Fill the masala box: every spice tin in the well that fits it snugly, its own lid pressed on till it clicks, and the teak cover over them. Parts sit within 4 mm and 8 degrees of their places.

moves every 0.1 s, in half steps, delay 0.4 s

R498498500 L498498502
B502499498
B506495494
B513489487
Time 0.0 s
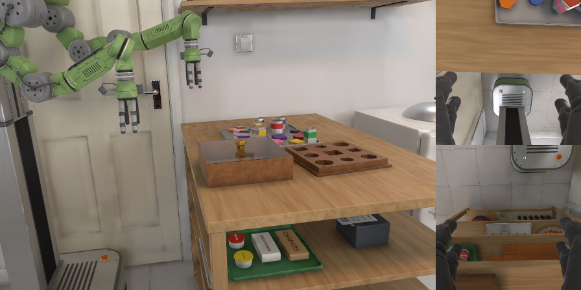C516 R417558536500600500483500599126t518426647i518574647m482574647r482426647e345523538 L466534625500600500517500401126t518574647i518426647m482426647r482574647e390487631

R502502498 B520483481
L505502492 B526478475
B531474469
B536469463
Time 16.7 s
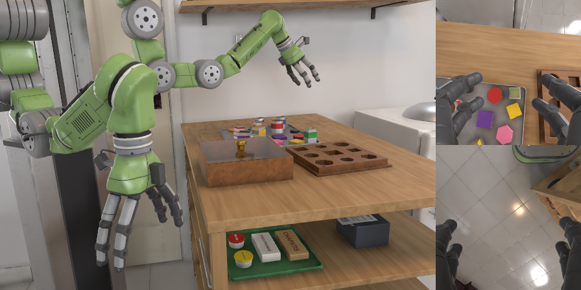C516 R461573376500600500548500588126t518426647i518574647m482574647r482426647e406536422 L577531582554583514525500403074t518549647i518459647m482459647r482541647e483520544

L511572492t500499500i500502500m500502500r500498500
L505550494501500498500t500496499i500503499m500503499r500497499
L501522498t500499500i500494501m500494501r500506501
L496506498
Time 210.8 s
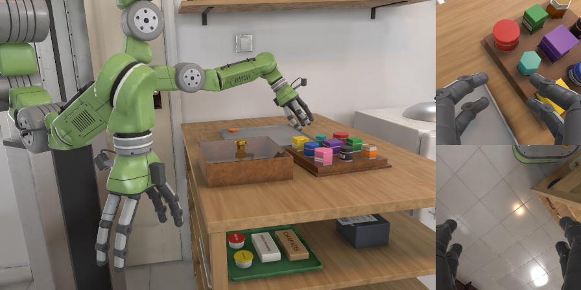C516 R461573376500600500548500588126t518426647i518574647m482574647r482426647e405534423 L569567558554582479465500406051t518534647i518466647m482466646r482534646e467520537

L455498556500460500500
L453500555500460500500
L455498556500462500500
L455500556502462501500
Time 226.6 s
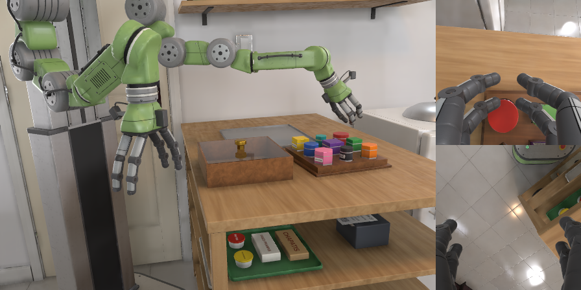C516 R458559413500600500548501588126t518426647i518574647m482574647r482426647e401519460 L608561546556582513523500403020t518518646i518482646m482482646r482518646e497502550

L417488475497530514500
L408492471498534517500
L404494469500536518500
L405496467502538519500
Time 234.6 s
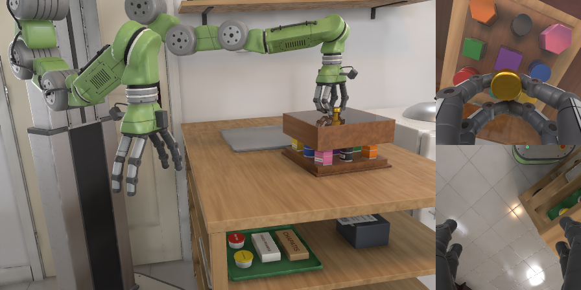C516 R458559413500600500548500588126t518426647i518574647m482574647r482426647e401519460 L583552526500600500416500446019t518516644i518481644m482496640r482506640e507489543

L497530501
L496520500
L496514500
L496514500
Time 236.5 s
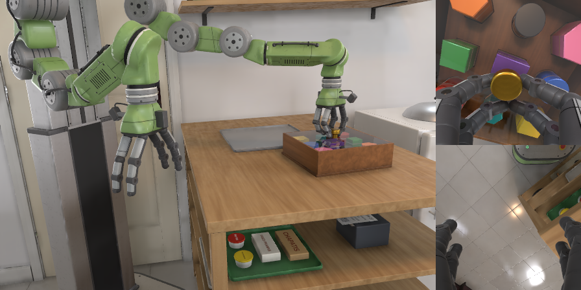C516 R458559413500600500548500588126t518426647i518574647m482574647r482426647e401519460 L583570525500600500416500446023t518519644i518480644m482493641r482509641e508494543

Lt500502500i500496501m500495501r500505501
Lt500496500i500503501
hold
Lt500495500i500505501
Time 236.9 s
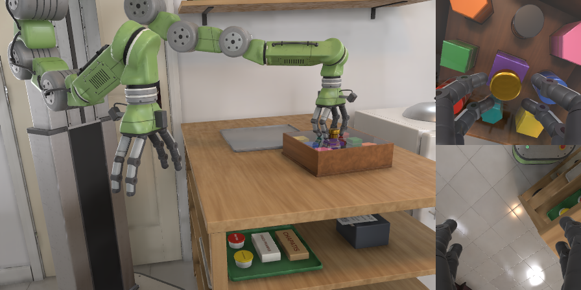C516 R458559413500600500548500587126t518426647i518574647m482574647r482426647e401519460 L583569525500600500416500446057t518537647i518465646m482473646r482527646e508494543

Lt500495500i500505500
L493506501t500496499i500507499m500506499r500495499
Lt500487497i500520495m500519495r500482495
L493496501t500480494i500530491m500529490r500471491
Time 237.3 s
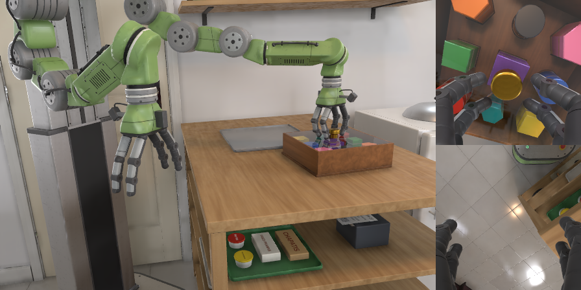C516 R458559413500600500548500588126t518426647i518574647m482574647r482426647e401519460 L583569525501600500416500446055t518535647i518464647m482470646r482530646e508494543

L495474502t500502501i500498501m500494501r500506502
L495450502t500510503i500490503
L494432504499500497500t500511503i500486503
L483434516495500497500t500504501i500494501
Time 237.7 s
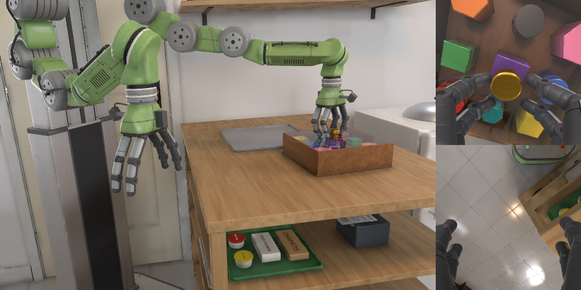C516 R458559413500600500548500588126t518426647i518574647m482574647r482426647e401519460 L583570525500600500416500446034t518526645i518476644m482480644r482520644e508494543

L474436534487500494500t500506500i500493500m500492501r500508500e465524532
Re504502497 L466436548483500489500t500510500i500490500m500488501r500512500e450534543
L462438555481500489500t500510500i500490500m500488501r500512500
L461440557479500488500m500492500
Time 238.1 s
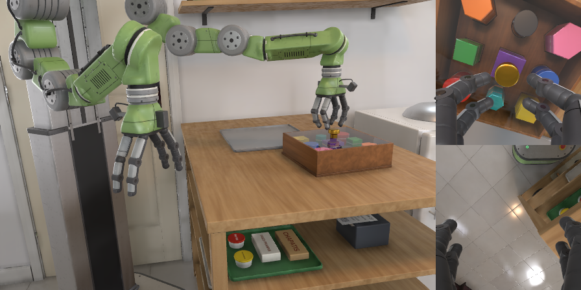C516 R458559413500600500548500588126t518426647i518574647m482574647r482426647e401519460 L583559526501600499416500446047t518532647i518468647m482471646r482529647e507492543

L461446557481500489500
L467452549484500492500
L476464535487500494500
L483478521491500496500
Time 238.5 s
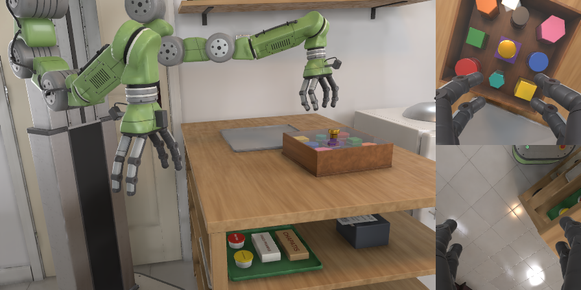C516 R458559413500600500548500588126t518426647i518574647m482574647r482426647e401519460 L576546536509599487416501446067t518541647i518459647m482459647r482540647e496498551

hold
hold
hold
L497498501
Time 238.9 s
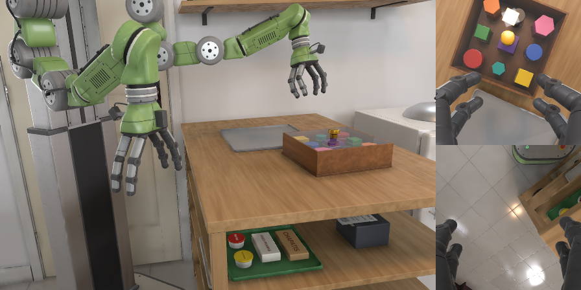C516 R458559413500600500548500587126t518426647i518574647m482574647r482426647e401519460 L570537544516596476416501446069t518543647i518457647m482457647r482543647e487500559

hold
hold
hold
hold
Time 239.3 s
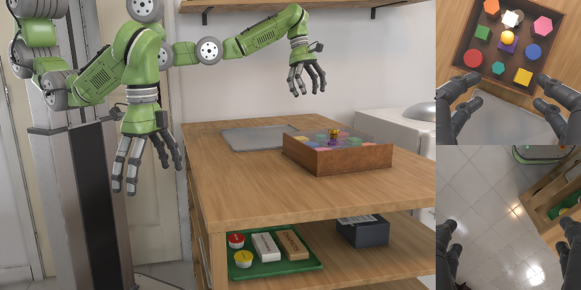C516 R458559413500600500548500588126t518426647i518574647m482574647r482426647e401519460 L570536545516595475416500446069t518543647i518457647m482457647r482543647e486500560

hold
hold
hold
hold
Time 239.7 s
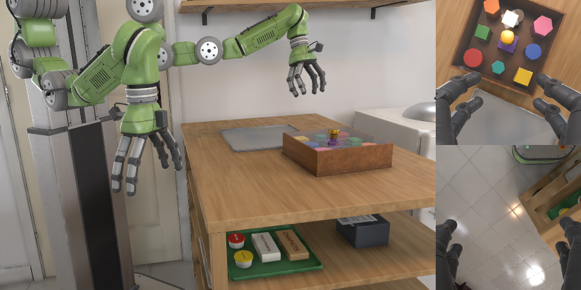C516 R458559413500600500548500588126t518426647i518574647m482574647r482426647e401519460 L570536545516595475416500446069t518543647i518457647m482457647r482543647e486500560

hold
hold
hold
hold
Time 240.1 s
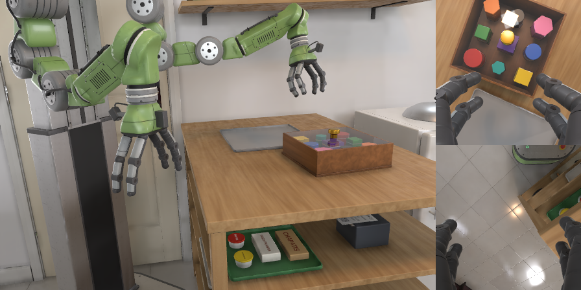C516 R458559413500600500548500588126t518426647i518574647m482574647r482426647e401519460 L570536545516595475416500446069t518543647i518457647m482457647r482543647e486500560

done
